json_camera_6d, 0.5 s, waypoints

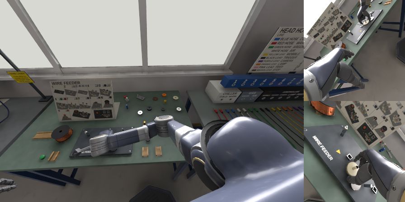R -275 263 624, 0 73 69, -42 -62 66, 38, tips 15 11 124, 15 83 125, 6 44 69, -10 42 60, -22 40 54. L -567 371 355, 0 73 69, -34 64 -68, 96, tips 15 12 123, 21 -106 124, 4 -106 125, -13 -107 122, -28 -104 102. Base. Head -32 43. Camera 647, 0 -73 -69
{"right": {"position": [-0.275, 0.263, 0.624], "rotation": [-0.907, 0.287, -0.307, -0.420, -0.623, 0.660], "gripper": 0.038, "thumb": [0.015, 0.011, 0.124], "index": [0.015, 0.083, 0.125], "middle": [0.006, 0.044, 0.069], "ring": [-0.010, 0.042, 0.060], "little": [-0.022, 0.040, 0.054]}, "left": {"position": [-0.567, 0.371, 0.355], "rotation": [0.939, 0.235, -0.249, -0.343, 0.643, -0.685], "gripper": 0.096, "thumb": [0.015, 0.012, 0.123], "index": [0.021, -0.106, 0.124], "middle": [0.004, -0.106, 0.125], "ring": [-0.013, -0.107, 0.122], "little": [-0.028, -0.104, 0.102]}, "base": [0.000, 0.000, 0.000], "head": [-0.551, 0.756]}

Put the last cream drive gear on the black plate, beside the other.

{"right": {"position": [-0.254, 0.199, 0.591], "rotation": [-0.903, 0.293, -0.313, -0.429, -0.618, 0.659], "gripper": 0.039, "thumb": [0.015, 0.009, 0.124], "index": [0.015, 0.085, 0.125], "middle": [0.006, 0.043, 0.074], "ring": [-0.010, 0.041, 0.066], "little": [-0.021, 0.039, 0.059]}, "left": {"position": [-0.566, 0.370, 0.355], "rotation": [0.940, 0.236, -0.248, -0.343, 0.643, -0.685], "gripper": 0.096, "thumb": [0.015, 0.012, 0.123], "index": [0.021, -0.106, 0.124], "middle": [0.004, -0.106, 0.125], "ring": [-0.013, -0.107, 0.122], "little": [-0.028, -0.104, 0.102]}, "base": [0.000, 0.000, 0.000], "head": [-0.551, 0.756]}
